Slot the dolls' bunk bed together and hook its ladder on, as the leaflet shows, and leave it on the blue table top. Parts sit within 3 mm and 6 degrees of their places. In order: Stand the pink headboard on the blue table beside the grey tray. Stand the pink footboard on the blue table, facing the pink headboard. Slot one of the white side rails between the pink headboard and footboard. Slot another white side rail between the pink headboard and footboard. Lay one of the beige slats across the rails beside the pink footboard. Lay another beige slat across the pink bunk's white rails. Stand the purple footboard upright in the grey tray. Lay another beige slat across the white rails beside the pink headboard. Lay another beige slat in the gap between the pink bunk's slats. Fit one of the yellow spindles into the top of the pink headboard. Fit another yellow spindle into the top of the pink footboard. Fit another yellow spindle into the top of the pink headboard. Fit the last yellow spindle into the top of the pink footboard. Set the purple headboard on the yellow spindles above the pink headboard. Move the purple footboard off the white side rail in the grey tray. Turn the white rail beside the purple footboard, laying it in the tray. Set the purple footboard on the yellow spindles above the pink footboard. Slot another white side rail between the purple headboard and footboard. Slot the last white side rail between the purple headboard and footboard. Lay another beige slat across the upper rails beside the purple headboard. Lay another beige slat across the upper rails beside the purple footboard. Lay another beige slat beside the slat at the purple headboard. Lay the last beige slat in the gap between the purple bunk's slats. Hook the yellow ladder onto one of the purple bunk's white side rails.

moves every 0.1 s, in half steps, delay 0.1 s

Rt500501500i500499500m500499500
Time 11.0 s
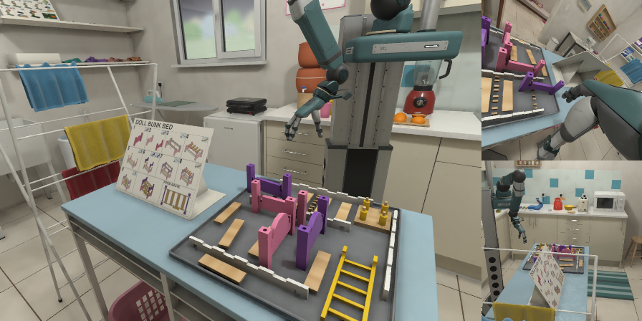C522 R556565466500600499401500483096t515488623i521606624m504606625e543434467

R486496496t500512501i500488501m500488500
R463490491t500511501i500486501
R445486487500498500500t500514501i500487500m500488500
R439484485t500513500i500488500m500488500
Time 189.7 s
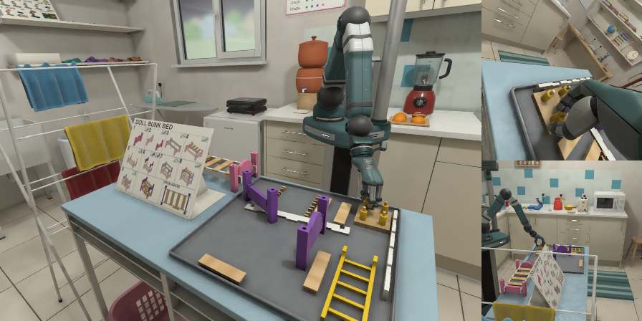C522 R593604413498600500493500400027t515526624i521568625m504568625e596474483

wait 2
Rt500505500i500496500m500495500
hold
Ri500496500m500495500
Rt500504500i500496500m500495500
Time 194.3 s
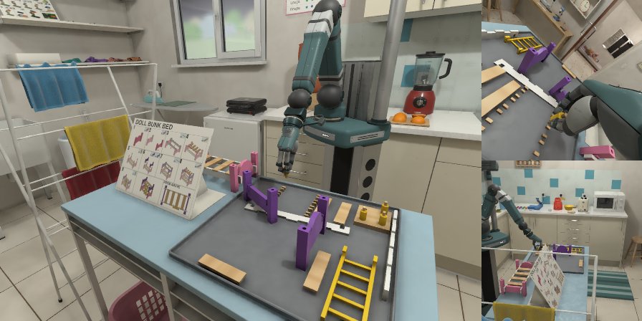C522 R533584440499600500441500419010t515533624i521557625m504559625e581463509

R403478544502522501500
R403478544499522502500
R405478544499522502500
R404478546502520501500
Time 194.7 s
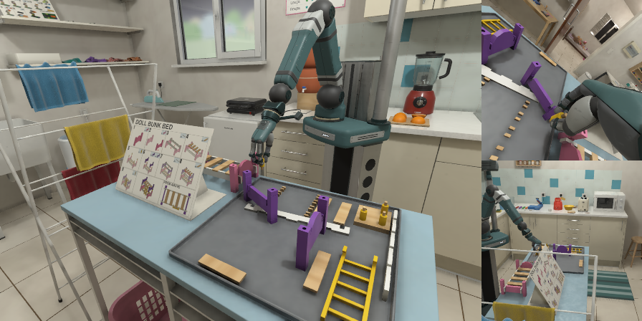C522 R511578450499600501427500432010t515533624i521557625m504559625e575463513

R407480545502518501500
R416482540500518500500
R429486535500514500500
R455500524501508503500
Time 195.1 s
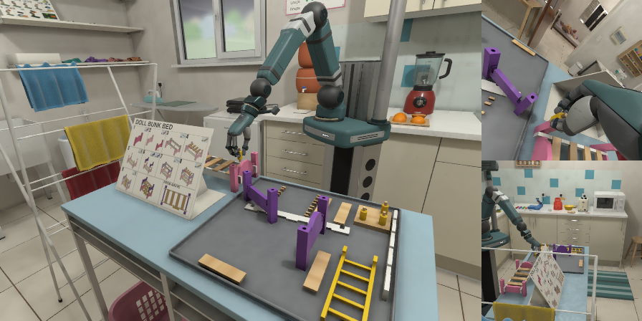C522 R495575457500600501419501441010t515533624i521557625m504559625e571464515

R479516513
R493514506
hold
hold
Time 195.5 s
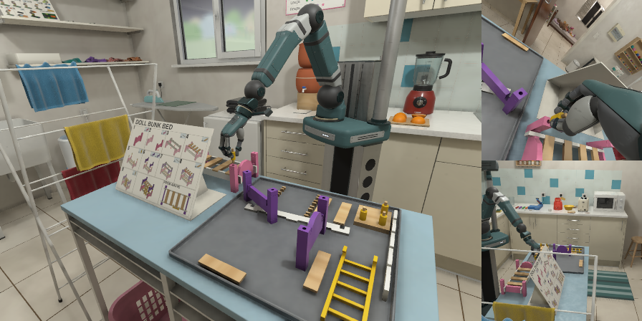C522 R490577459499600501418500443010t515533624i521557625m504559625e567465514

hold
R498504499
R498508499
R499508497
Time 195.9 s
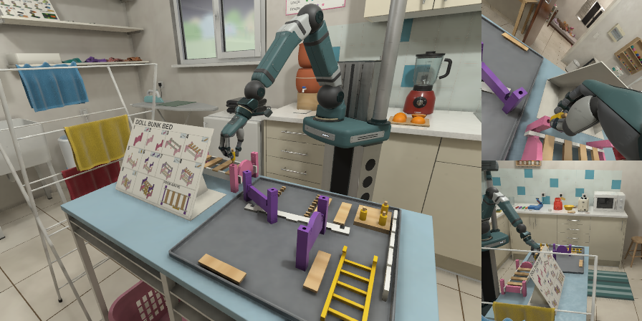C522 R490577459499600501418500443010t515533624i521557625m504559625e567466514

R499506497
R501504498
R500502500
hold
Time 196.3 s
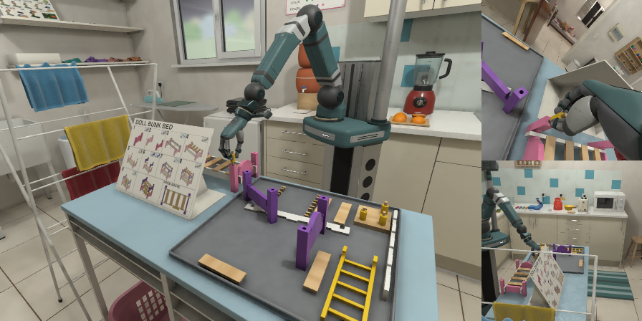C522 R490579459499600501418500443010t515533624i521557625m504559625e566466514

hold
R500500500500498500500
hold
hold
hold
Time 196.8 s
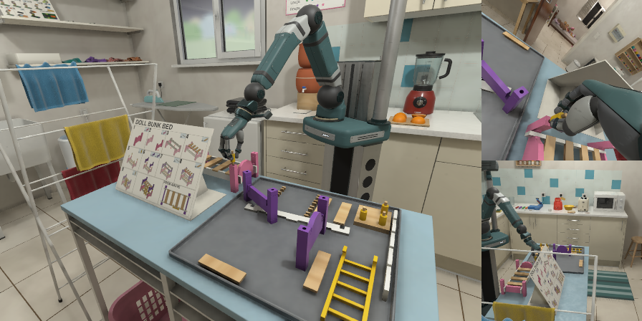C522 R490579459499600502418500442010t515533624i521557625m504559625e566466514

R500502500500498500500
R500504500
R500506500
R500510500
R500514500
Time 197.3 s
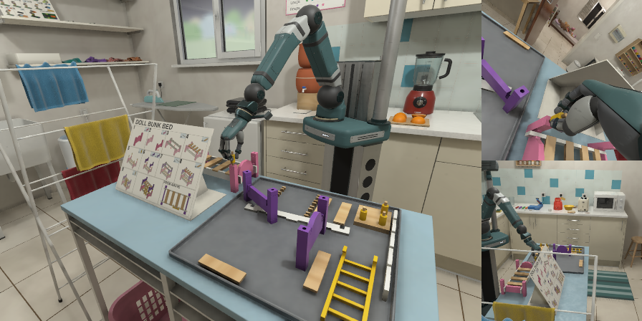C522 R490579459498600502419500442010t515533624i521557625m504559625e566467513

R500516500
hold
R500502500500500500500
hold
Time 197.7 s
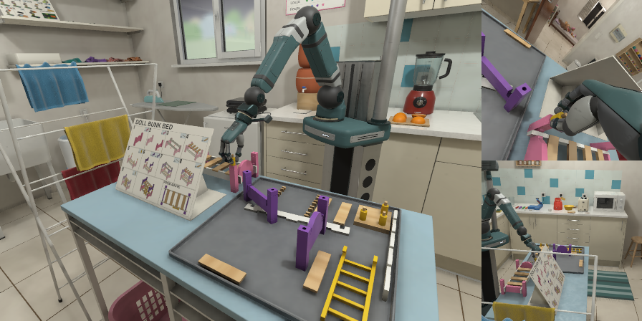C522 R490582459498600502419500442010t515533624i521557625m504559625e564468512

hold
Rt500504499i500498499m500498499
Rt500501500i500500501m500499500
Rt500498500i500502500m500502500
Rt500496500i500504500m500504500
Rt500492500i500509500m500510500
Ri500509500m500509500
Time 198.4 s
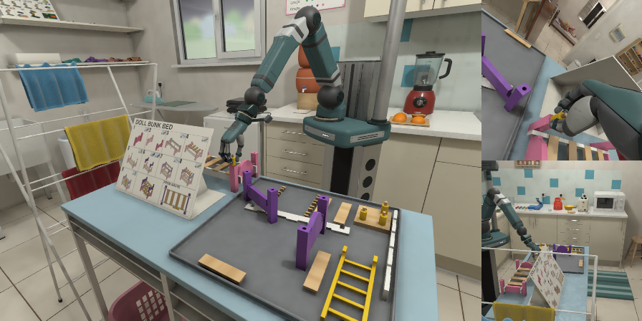C522 R490582459498600502419500442014t515531625i521559625m504561625e564468512

Rt500497500m500505500
hold
hold
hold
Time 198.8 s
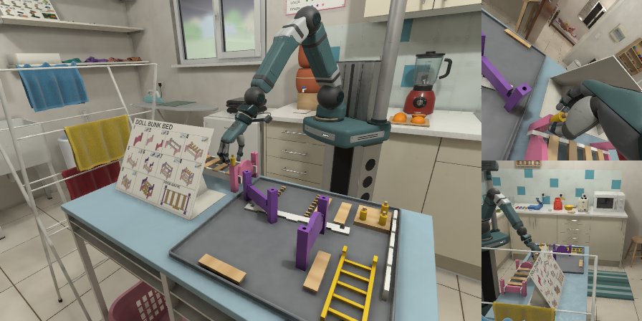C522 R490582459498600502419500442028t515525625i521568625m504569626e564468512

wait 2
R499476502
R502454501
R510456491500498500500
R520468478500494500500
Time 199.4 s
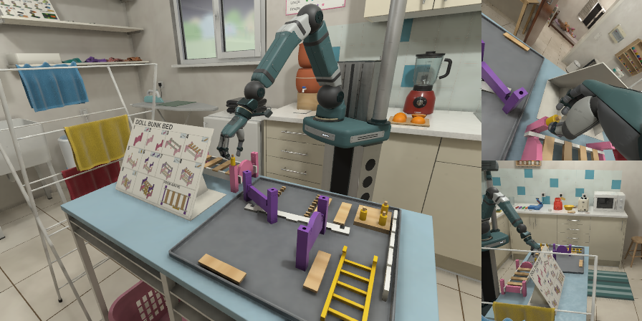C522 R490576459498600502419500442028t515525625i521568625m504569626e567466514

R534486460499490502500
R551500446497484503500
R562508435496482505500
R568508427496480505500
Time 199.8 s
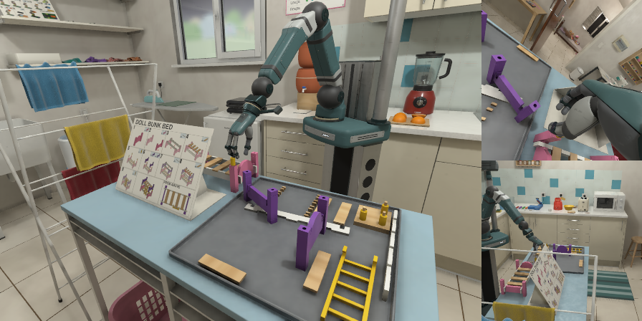C522 R501574447496600500426497433028t515525625i521568625m504569626e572464512

R572508422497478503500
R574508423496478505500
R577510426494478504500
R583512429494480504500
